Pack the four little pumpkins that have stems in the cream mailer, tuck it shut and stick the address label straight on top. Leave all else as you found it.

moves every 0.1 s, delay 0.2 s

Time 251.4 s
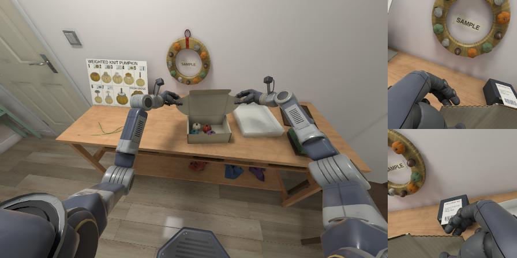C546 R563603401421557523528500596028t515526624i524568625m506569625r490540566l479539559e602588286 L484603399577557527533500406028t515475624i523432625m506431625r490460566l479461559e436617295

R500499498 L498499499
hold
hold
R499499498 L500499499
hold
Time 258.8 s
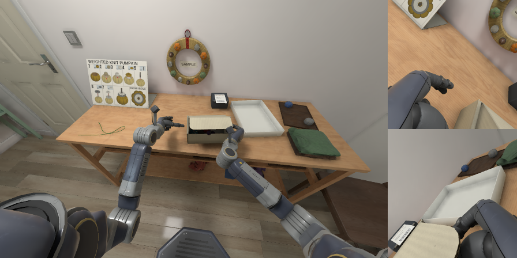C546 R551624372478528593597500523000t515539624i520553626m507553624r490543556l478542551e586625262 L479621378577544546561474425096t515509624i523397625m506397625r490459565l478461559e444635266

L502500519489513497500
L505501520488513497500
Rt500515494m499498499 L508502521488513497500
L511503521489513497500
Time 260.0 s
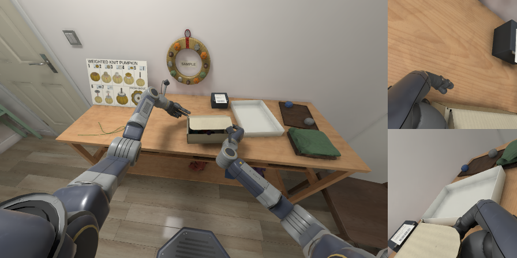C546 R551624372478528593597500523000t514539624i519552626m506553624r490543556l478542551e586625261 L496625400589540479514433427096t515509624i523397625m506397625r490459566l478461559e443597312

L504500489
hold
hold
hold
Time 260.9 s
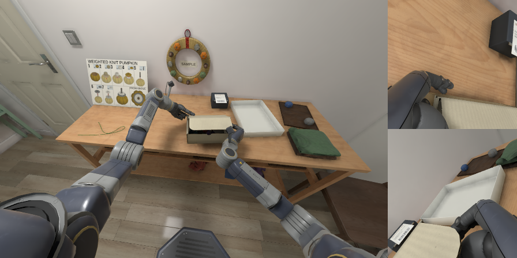C546 R551625372478529593597500523000t514538624i523552626m506553625r490543556l478542551e586625261 L500625395589540479514431429096t515509624i523397625m506397625r490459566l478461559e445601310

R500500498500500499500t500497500i499505500m500504500
R502498492500498496500t500491500i499512500m500510500r500499502l500499501
R505495484500496493500t500483500i501518500m500517501r500498506l501498505 Lt499500500
R507490476499493490500t501485500i501514500r500498504l500499504
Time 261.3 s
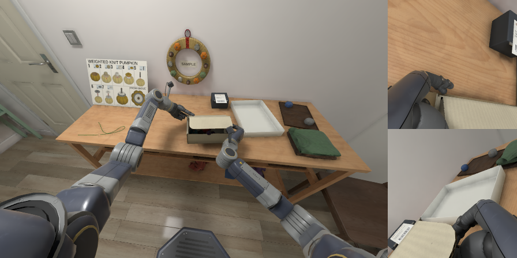C546 R551625371478529593597500523005t514536624i519556626m506556625r490543556l478542551e586625261 L500625395589540479514432428096t516510624i523397625m506397625r490459566l478461559e444602309

R509487473499491488500i502511499m500511500r500497504l501498504e518501470
R510487478498488489500i503505499m500505500r500498504l501499504e525493475
R510487485496486490500l501499504
R510488491495485491500i502500500 Lt498500500
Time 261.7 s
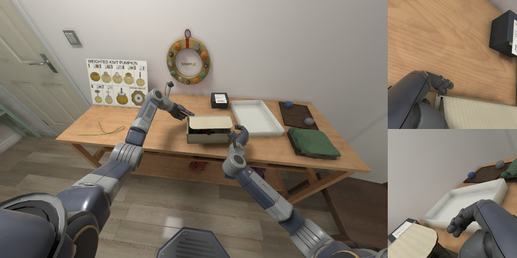C546 R554621363473533590594487532038t515520624i520573626m506573625r490541561l478540555e591627251 L500625395589540479514432428096t516510624i523397625m506397625r490459566l478461559e444602309

R510488494495484492500i501500500r500500502
R509488494495484493500
R508488494495484492500r500501501l500500501e539458500
R505487495495485492500r500501501e538451504
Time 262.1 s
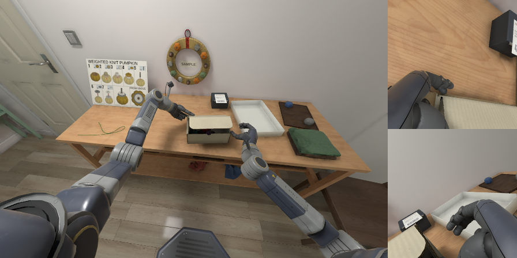C546 R557617358460544580581477553042t515518624i523575625m506575625r490539564l479539559e605619244 L500625395589540479514432428096t515510624i523397625m506397625r490459566l478461559e444602309

R503486495495486491500
R498485494495486490500
R494485494496486489500
R488484494497487488500
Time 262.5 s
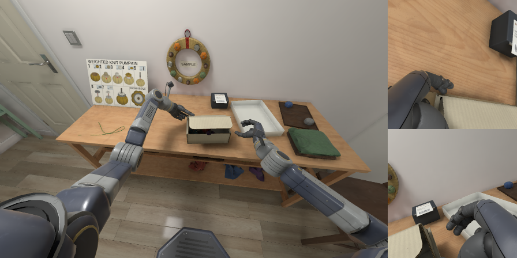C546 R559612355449555566564473572042t515518624i523575625m506575625r490540566l479539560e621599244 L500625395589540479514432428096t515510624i523397625m506397625r490459566l478461559e444602309

R482483494498489486500
R475483494500491485500e501458527
R468485494502492484500
R462489494504493484500
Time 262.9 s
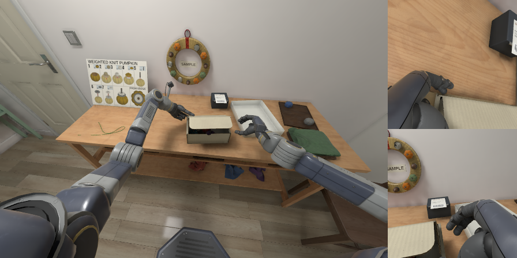C546 R555606352449568553543467584042t515518624i523575625m506575625r490540566l479539560e627577250 L500625395589540479514432428096t515510624i523397625m506397625r490459566l478461559e444602309

R458493496507494485500e482494541
R456498497509495486500e475505544
R454503498511496487500e471514544 Lt498499500
R453507499513497488500e465521543
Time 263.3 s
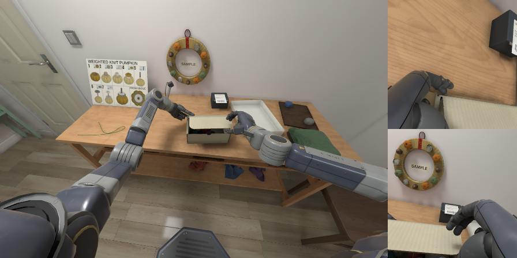C546 R540601350461576552524454585042t515518624i523575625m506575625r490540566l479539560e623568266 L500625395589540479514432428096t515510624i523397625m506397625r490459566l478461559e444602309

R453508499514498488500e460519542
R455509499514498489500e457517537
R459508500512498490500e461516529
R469507499509498493500e468511520
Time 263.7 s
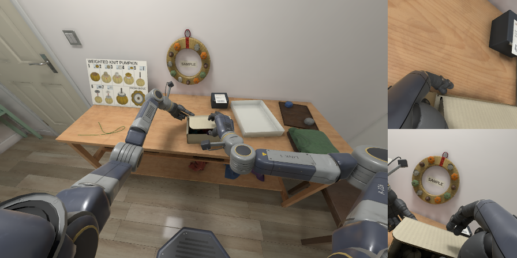C546 R520604351472572564510436576042t515518624i523575625m506575625r490540566l479539560e608575285 L500625395589540479514432428096t515510624i523397625m506397625r490459566l478461559e444602309

R480504499506499496500
R491501499503500498500
R498500499501500499500
hold
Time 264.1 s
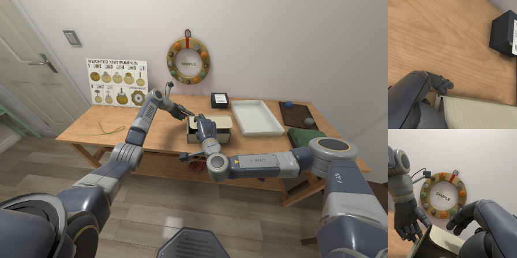C546 R506606351479565573500425566042t515518624i523575625m506575625r490540566l479539560e595580294 L500625395589540479514432428096t515510624i523397625m506397625r490459566l478461559e445602309

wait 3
L501499498t497498500
L502499498
hold
hold
R500506497 L501500498500500500500
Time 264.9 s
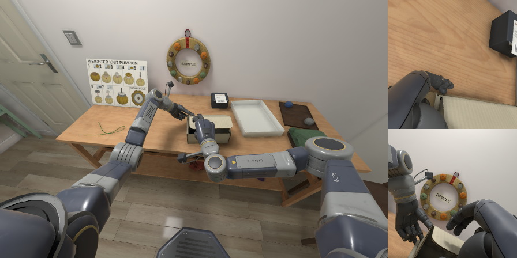C546 R506607351479564574499425566042t515518624i523575625m506575625r490540566l479539560e594580295 L500625395589540479514432428096t515509624i523397625m506397625r490459566l478461559e444602309

R500513496501499500500 Lt498497500
R501518496502499501500 L500500499499499500500t498496500
R501519497503499501500e499510497 L500499499
R500519501504500501500e496510499
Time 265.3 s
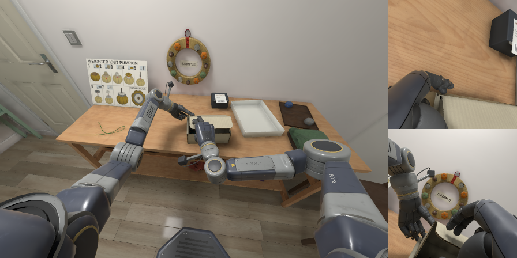C546 R506610351479564574499424565042t515518624i523575625m506575625r490540566l479539560e594582294 L500625395589540479514431429096t515509623i523397625m506397625r490459566l478461559e445602309

R500518506505500501500e495511499 L500499499500500500500
R500515511505500502500e495510499 L499499499499500500500t500499500
R500513514505500502500m500499500e494508500
R500511515505500501500 L500499499499500499500t501503500
